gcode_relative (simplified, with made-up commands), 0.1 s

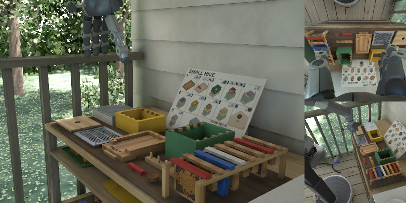R 413 -279 378, 13 -9 -99, 76 65 4, 152, tips 0 -92 176, 30 90 178, 0 90 178, -30 90 178. Base. Camera -490 -508 445, 97 11 -23, 11 -99 0

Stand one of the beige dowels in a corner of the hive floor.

M100 (base) 18.3 -0.1 -1.1
